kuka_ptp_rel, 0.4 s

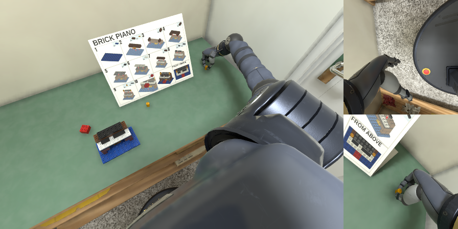R joints 10 52 14 56 65 -55 -34, 477 -670 821, 0 0 -100, 99 -12 0, 3, tips 15 33 124, 16 59 125, 7 44 66, -10 41 59, -21 40 53. L joints -25 5 2 59 -1 -50 29, 32 271 460, -72 -21 -66, -53 -44 72, 96, tips 15 12 123, 21 -106 124, 4 -106 125, -13 -107 122, -28 -104 102. Torso joints 739. Base. Head -43 58. Camera 100 -48 1436, 39 -36 -85, -69 -73 0

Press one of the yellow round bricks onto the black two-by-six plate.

R: PTP_REL {A1 -2.67, A2 1.74, A3 1.50, A4 5.62, A5 -0.28, A6 -2.44, A7 4.27}
R: GRIP(0.0)
R: SET_index({index_x 0.1, index_y 1.1, index_z 0.1})
R: SET_middle({middle_x 0.0, middle_y 0.6, middle_z -1.4})
R: SET_ring({ring_x -0.9, ring_y 1.4, ring_z -1.5})
R: SET_little({little_x -0.2, little_y 0.6, little_z -1.3})
L: PTP_REL {A1 0.01, A2 0.01, A3 0.00, A4 -0.05, A5 0.04, A6 0.05, A7 -0.03}
